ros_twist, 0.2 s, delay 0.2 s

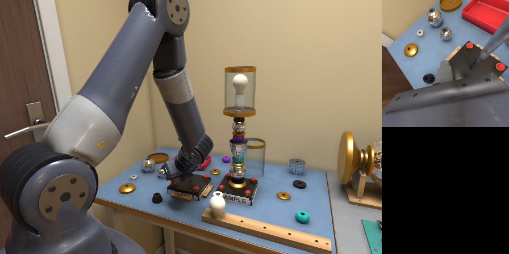R 484 54 60, 35 61 -71, 87 -50 0, 0. Base. Camera -122 -348 458, 84 45 -29, 46 -89 -4

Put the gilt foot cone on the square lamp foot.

twist: {linear: {x: -0.004, y: 0.016, z: 0.068}, angular: {x: 0.00, y: 0.01, z: -0.04}}
gripper: {position: 0.000}
cmd_vel: {linear: {x: 0.000, y: 0.000}, angular: {z: 0.00}}
